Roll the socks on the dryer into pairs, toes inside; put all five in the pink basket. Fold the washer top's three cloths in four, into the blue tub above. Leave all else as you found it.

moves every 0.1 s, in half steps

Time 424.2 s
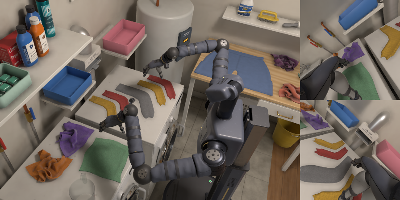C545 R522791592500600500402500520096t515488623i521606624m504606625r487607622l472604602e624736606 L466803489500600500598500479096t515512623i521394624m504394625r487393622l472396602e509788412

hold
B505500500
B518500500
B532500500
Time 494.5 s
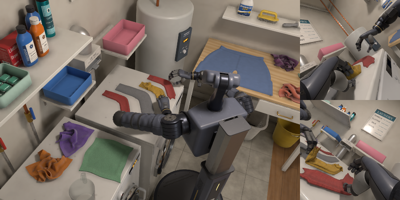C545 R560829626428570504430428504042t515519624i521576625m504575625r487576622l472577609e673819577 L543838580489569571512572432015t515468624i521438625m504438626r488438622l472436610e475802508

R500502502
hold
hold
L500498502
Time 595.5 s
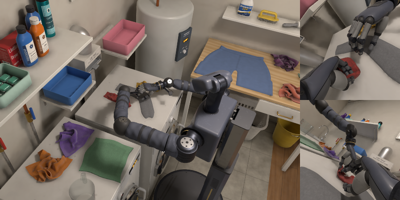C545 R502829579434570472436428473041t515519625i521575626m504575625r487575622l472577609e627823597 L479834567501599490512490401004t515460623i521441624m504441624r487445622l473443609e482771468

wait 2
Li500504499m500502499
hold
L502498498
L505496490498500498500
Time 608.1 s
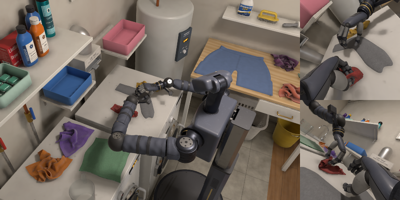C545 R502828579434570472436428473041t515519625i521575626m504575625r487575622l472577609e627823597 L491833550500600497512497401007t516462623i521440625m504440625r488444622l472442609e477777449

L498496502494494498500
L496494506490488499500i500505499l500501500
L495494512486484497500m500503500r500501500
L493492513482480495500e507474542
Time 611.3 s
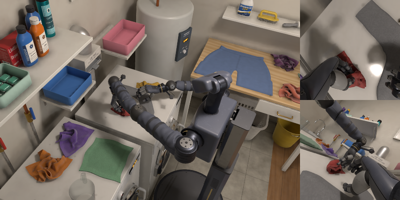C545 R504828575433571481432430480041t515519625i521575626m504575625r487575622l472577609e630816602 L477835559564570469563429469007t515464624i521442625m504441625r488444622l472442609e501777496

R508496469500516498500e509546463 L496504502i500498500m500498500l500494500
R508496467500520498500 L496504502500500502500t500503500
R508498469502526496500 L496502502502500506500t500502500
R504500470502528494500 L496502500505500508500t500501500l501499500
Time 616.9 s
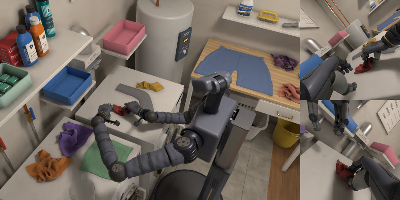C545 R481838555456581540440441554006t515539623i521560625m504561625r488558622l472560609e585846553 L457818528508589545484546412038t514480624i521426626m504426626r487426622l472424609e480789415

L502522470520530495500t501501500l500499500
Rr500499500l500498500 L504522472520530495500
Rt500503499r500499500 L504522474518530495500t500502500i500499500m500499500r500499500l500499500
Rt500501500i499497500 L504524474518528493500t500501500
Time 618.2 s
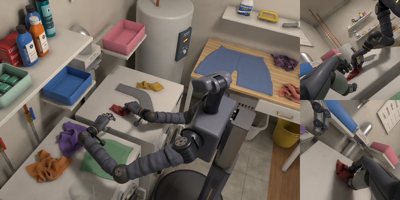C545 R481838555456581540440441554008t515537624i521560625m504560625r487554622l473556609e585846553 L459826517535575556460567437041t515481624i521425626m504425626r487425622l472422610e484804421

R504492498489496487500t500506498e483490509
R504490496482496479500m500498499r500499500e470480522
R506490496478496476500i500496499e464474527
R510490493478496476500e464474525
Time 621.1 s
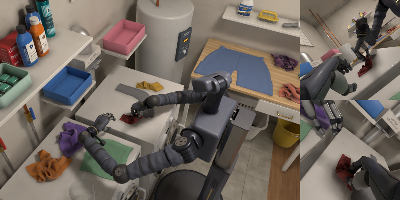C545 R497833540500600501415500553005t515538624i521558625m504558625r488553622l473556609e567821580 L459826517535575556460567437041t515481624i521425626m504425626r487425622l472422610e484804421

Re488422557
Re488418551
Re487414545
Re487410537
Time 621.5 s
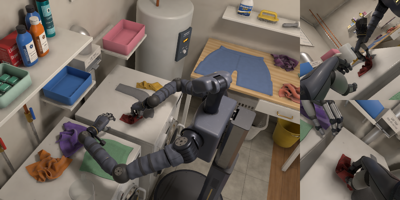C545 R497833540500600500415500553005t515538624i521558625m504558625r488553622l473556609e564803591 L459826517535575556460567437041t515481624i521425626m504425626r487425622l472422610e484803421

Re486408529
Re489424519
hold
hold
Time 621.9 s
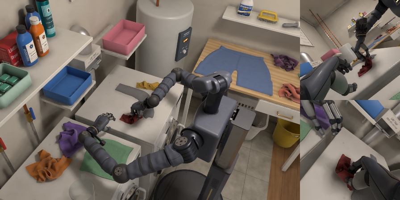C545 R497833540500600500415500553005t515538624i521558625m504558625r488553622l473556609e561788595 L459826517535575556460567437041t515481624i521425626m504425626r487425622l472422610e484803421

hold
R496496502498498496500
R490492503493498490500
R486490503491496485500
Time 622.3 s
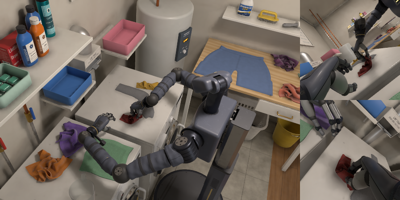C545 R496833540504600498415504552005t515538624i521558625m504558625r488553622l473556609e561788595 L459826517535575556460567437041t515481624i521425626m504425626r487425622l472422610e484803421

R484488503489494481500e492484497
R480486505486496479500e487482493
R478486506486496477500
R480490505486494477500
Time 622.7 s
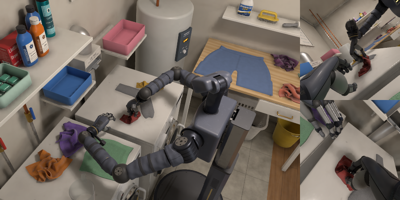C545 R493830541520597489415523548005t515538624i521558625m504558625r488553622l473556609e559785594 L459826517535575556460567437041t515481624i521425626m504425626r487425622l472422610e484803421

R480494505486494479500
R477498508488494479500
R475502508488496477500
R473504508488496475500
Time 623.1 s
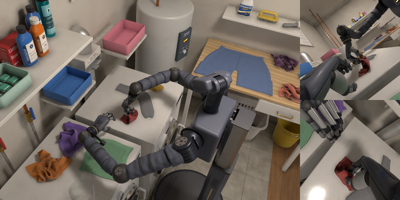C545 R488829542538590481420543541005t515538624i521558625m504558625r488553622l473556609e554784590 L459826517535575556460567437041t515481624i521425626m504425626r487425622l472422610e484803421

R471504510488494473500
R471504510488494475500
R473506510488496477500
R479504508491496483500
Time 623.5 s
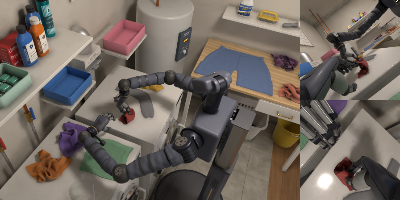C545 R483830544556579474429562533005t515538624i521558625m504558625r488553622l473556609e547783580 L459826517535575556460567437041t515481624i521425626m504425626r487425622l472422610e484803421

R486502505493498488500
R494502502498500494500
R498500500500500498500
hold
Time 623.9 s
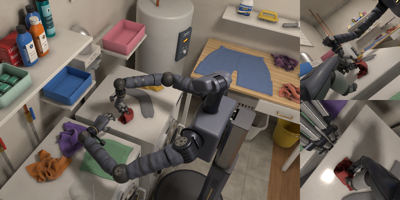C545 R481830544561574473432567530005t515538624i521558625m504558625r488553622l473556609e544783576 L459826517535575556460567437041t515481624i521425626m504425626r487425622l472422610e484803421

hold
hold
R494504502500500496500
R486510503497500492500
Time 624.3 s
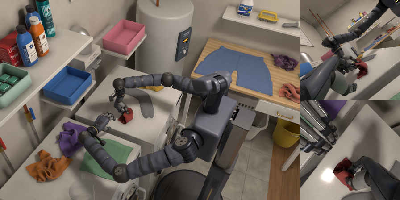C545 R480830545563573472433568530005t515538624i521558625m504558625r488553622l473556609e544782575 L459826518535575556460567437041t515481624i521425626m504425626r487425622l472422610e484803421

R480514501495500488500
R478514502495500488500e472488446
R480512501495500490500e474482444
R484508501498500494500e476484448
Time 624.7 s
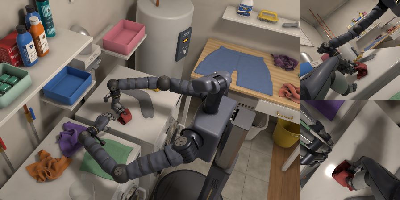C545 R476833545569566470440575527005t515538624i521558625m504558625r488553622l473556609e538780563 L459826517535575556460567437041t515481624i521425626m504425626r487425622l472422610e484803421

R490506501
R492504503500498502500
R492506503500496502500t501503499i500498499m500499500r500502500l500501500
R492506503502496504500t500499500i500501500m500501500r500505500l500505500
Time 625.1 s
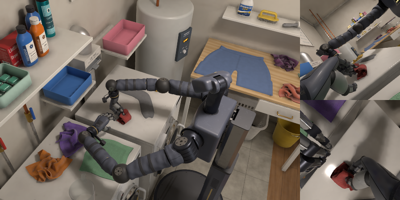C545 R474835545569567471439575526006t515538624i521558625m504558625r488554622l473556609e536779557 L459826518535575556460567437041t515481624i521425626m504425626r487425622l472422610e484803421

R490506503502496506500t500496500i500502500m500502500r500507500l500506500
R490506503502498506500t500496500l500505500
R492504503505500508500t500497501
R494502502505500512500t500498501l500502500
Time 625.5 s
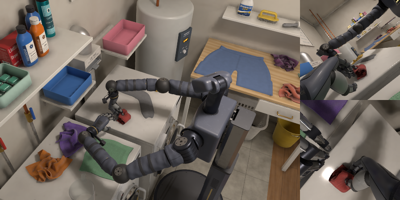C545 R472836546565571474434570527012t515533624i521560625m504560625r487560622l472562609e536779558 L459826517535575556460567437041t515481624i521425626m504425626r487425622l472422610e484803421

R496500504505500516500l500501500
R496500504507500520500i500501500m500501501r500501500l500501500
R498500502510500521500
R498500500510500523500t500499499i500502500m500502500r500502500l500502500
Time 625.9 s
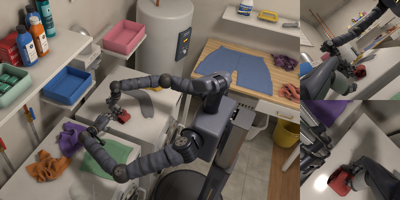C545 R470836546553582479424557531014t515532625i521561625m504561626r487561622l472563609e540780569 L459826517535575556460567437041t515481624i521425626m504425626r487425622l472422610e484803421

R498498500510500529500
R498496500512500531500t500498500i500503500m500503500r500503500l500503500
R500498502512500529500m500502500
R500498500510500525500
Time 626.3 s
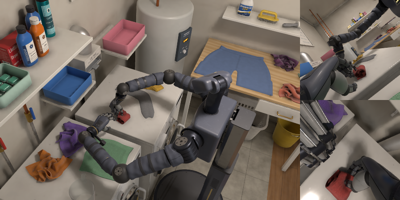C545 R469836547533593487413536535019t515530625i521564625m504564625r487564622l472566609e546781580 L459826517535575556460567437041t515481624i521425626m504425626r487425622l472422610e484803421

R500500500505500514500
R500500500
R500500500500500500500
hold
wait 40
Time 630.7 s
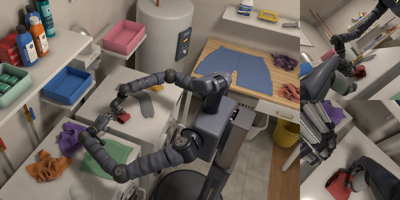C545 R469836547530595488412532536019t515530625i521564625m504564625r487564622l472566609e548781582 L459826517535575556460567437041t515481624i521425626m504425626r487425622l472422610e484803421

R498490498498500498500t500498500i500502500m500502500r500502500l500502500e498488498
R498482498498500496500t500496500i500503500m500504500r500504500l500504500
R498478498498500494500
R498478498t501497500i500503500m500503500r500503500l500503500
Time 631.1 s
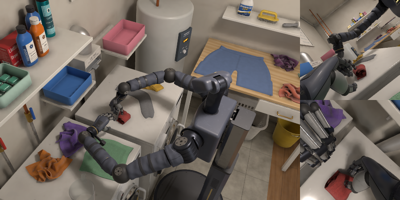C545 R469833547532594487413535535025t514527625i521567625m504567625r487568622l472570609e547779581 L459826517535575556460567437041t515481624i521425626m504425626r487425622l472422610e484803421

R502482498502500504500t501494500i500506500m500506500r500506500l500506500
R508488497507500512500t500497500i500503500m500503500r500503500l500503500
R516492497510500521500t500491500i500509500m500509500r500509500l500509500
R521492492512500529500t500497500i500503500m500503500r500503500l500503500
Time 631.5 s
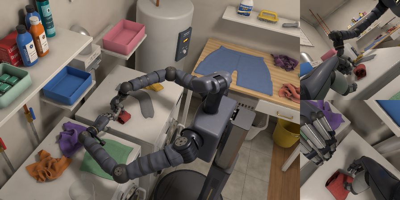C545 R470830546524597491410526536036t515522625i521572625m504573625r487573622l472575610e549777585 L459826517535575556460567437041t515481624i521425626m504425626r487425622l472422610e484803421

R523494490512500533500t500490500i500510500m500510500r500510500l501508500
R523494490512500533500t500497500i500502500m500502500r500502500l500502500
R520498493510500527500t500490500i500510500m500509500r500509500l500510500
R514498493507500520500t500489500i500510500m500510500r500510500l500508499e513500513
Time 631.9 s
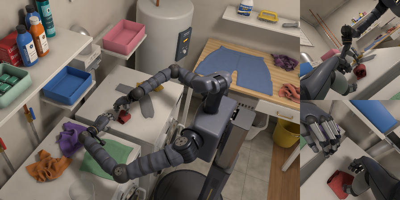C545 R474829544500600500407500537051t515514625i521580625m504580625r487581622l472583610e556778592 L459826517535575556460567437041t515481624i521425626m504425626r487425622l472422610e484803421

R508500497505500510500e507494508
R502500500l500503499
R500500500500500500500
hold
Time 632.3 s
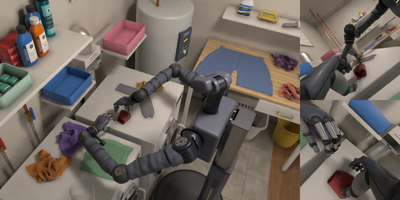C545 R474829544495600502407494537070t515504625i521589625m504589625r487590622l472589609e556778593 L459826517535575556460567437041t515481624i521425626m504425626r487425622l472422610e483803421

Rt500495500i500505500m500505500r500505499l500506498
R506506496l500505498
R509516491i500505500
R509522491500500502500t500494500i500506500m500506500r500506500l500506497
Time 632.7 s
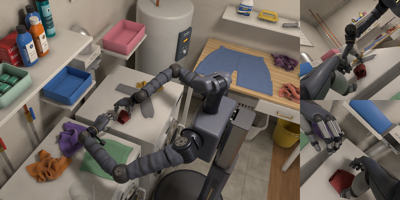C545 R475830543495600502407495537079t515499625i521594625m504594625r487594621l472594607e556779593 L459826517535575556460567437041t515481624i521425626m504425626r487425622l472422610e483803421

R509524491t500496500m500505500
R508530495500500500500
R504532498500500498500l499503499
R502530498500500496500
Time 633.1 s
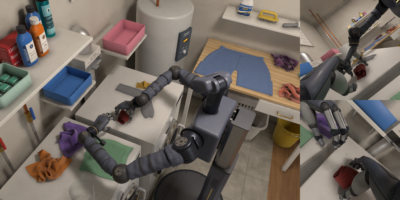C545 R477837542495600502407494538088t515495625i522599625m504599625r487599621l473597606e557783592 L459826517535575556460567437041t515481624i521425626m504425626r487425622l472422610e483803421

R500524500t500503500i499496500m500496500r500495500l499499501
R500512500i499495500m500495500l500497501
Rt500507500m500495500r500494500
R502500500500500502500t500503500i500496500m500495500r500494500
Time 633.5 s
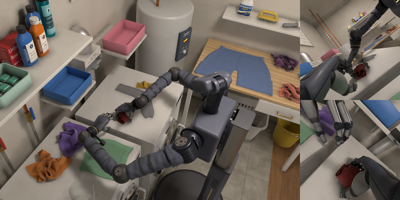C545 R477840542496600502407495537080t515499625i521594625m504594625r487594621l472595607e556784592 L459826517535575556460567437041t515481624i521425626m504425626r487425622l472422610e483803421

Rt500506500i500492500m500491500r500494500l500492502
R502500500500500504500t500508500i500496500m500495500r500494500
Rt500509500i500493500m500492500r500491500l500490502
R502500500502500504500t500509500r500495500l500493501
